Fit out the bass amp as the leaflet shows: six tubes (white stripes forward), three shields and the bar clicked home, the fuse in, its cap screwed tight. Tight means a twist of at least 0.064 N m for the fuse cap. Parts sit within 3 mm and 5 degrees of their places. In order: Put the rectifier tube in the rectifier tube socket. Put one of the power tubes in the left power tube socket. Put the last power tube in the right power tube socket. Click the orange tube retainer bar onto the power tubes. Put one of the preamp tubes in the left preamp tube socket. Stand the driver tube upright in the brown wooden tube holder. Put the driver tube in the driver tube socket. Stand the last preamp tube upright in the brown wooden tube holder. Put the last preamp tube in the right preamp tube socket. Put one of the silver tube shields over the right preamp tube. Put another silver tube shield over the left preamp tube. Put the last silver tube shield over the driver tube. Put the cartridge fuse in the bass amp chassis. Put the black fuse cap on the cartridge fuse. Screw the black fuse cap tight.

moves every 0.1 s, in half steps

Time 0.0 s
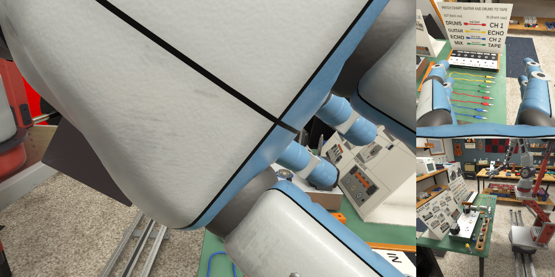C520 R525514269584555503504500400126t518426647i518574647m482574647r482426647e449391290

hold
B500500502
B500500508
B500500517
B500500527
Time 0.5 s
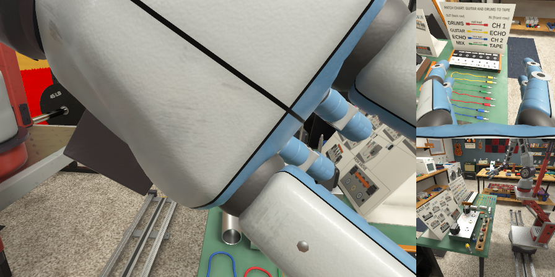C520 R526514272583555505506500400126t518426647i518574647m482574647r482426647e450391291

B500500536
B500500545
B500500552
B500500560
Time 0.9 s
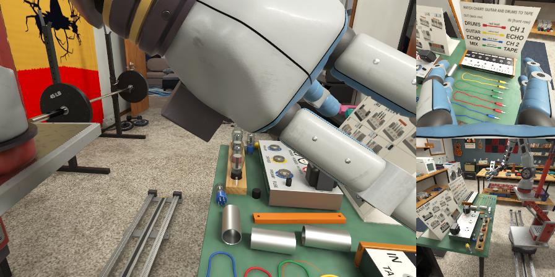C520 R531514291582555515518500402126t518426647i518574647m482574647r482426647e453391301

B500500566
B500500572
B500500577
B500500581
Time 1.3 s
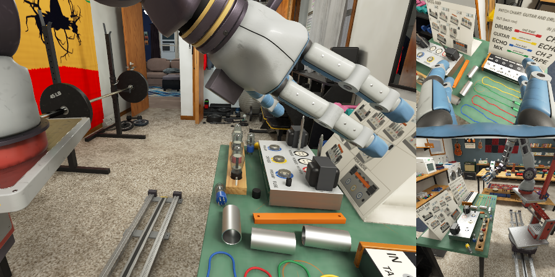C520 R535514323578555531537500407126t518426647i518574647m482574647r482426647e456391318

B500500584
B500500587
B500500589
B500500589
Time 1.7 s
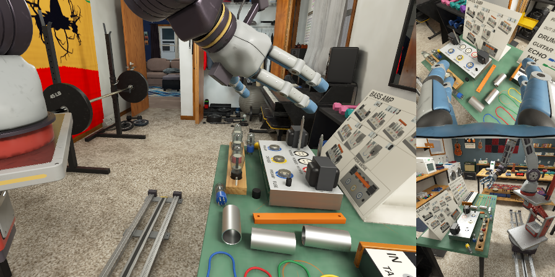C520 R531514363568555548558500419126t518426647i518574647m482574647r482426647e456391339

B500500588
B500500586
B500500584
B500500580
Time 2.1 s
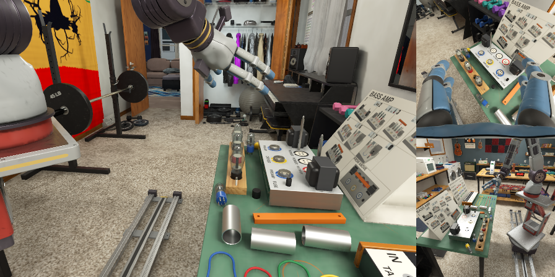C520 R517514401554555563576500435126t518426647i518574647m482574647r482426647e450391359

B500500576
B500500571
B500500565
B500500558
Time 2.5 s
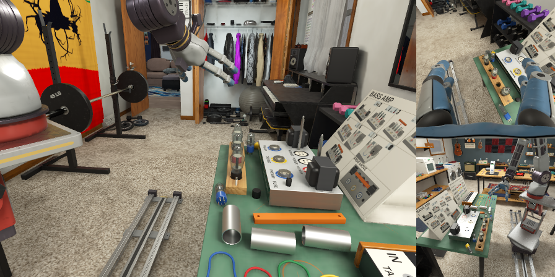C520 R499514429540555573588500452126t518426647i518574647m482574647r482426647e442391375

B500500550
B500500542
B500500534
B500500525
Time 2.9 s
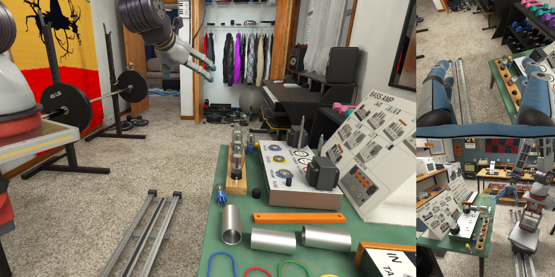C520 R485514445531555578593500463126t518426647i518574647m482574647r482426647e435391384

B500500516
hold
hold
hold
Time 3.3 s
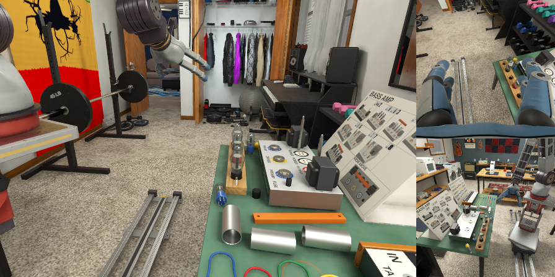C520 R481514448529555579594500466126t518426647i518574647m482574647r482426647e433391385

hold
hold
R501502502
R501512504e504510507
R506524513e508524516
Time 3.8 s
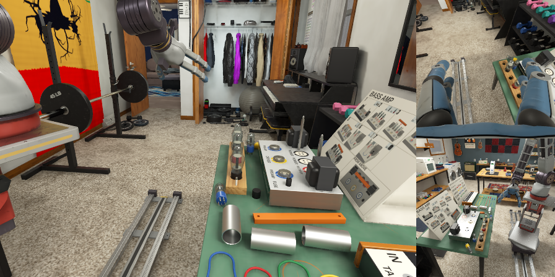C520 R482516448529555579594500466126t518426647i518574647m482574647r482426647e434392386

R513538525e511538526
R518546534e518546534
R520556540e529554541
R519556538e528552539
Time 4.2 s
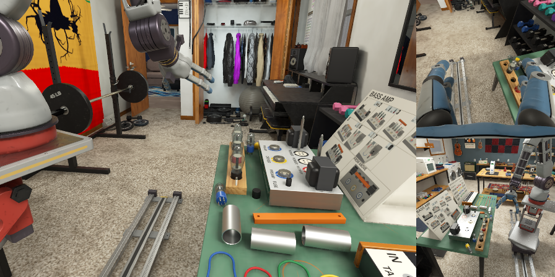C520 R485526455529555579594500466126t518426647i518574647m482574647r482426647e438401392

R515550531e520548533
R513544525e514544527
R512544523e513544525
R512544523e510544522
